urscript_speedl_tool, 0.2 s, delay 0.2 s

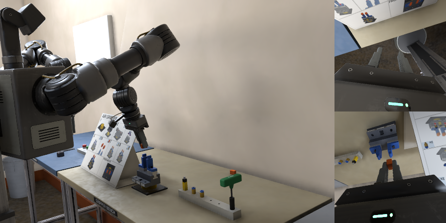R -118 316 1375, 26 95 18, -58 0 81, 13. L -448 273 1532, 0 100 0, 9 0 -100, 44. Base. Camera 500, -1 14 99, 100 7 0

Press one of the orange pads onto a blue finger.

speedl(in_tool([0.006, 0.003, 0.013, 0.00, 0.00, 0.00]), a=5) # right
rq_move(254) # right
speedl(in_tool([0.000, 0.000, 0.000, 0.00, 0.00, 0.00]), a=5) # left
rq_move(154) # left
set_base([0.000, 0.000, 0.00])
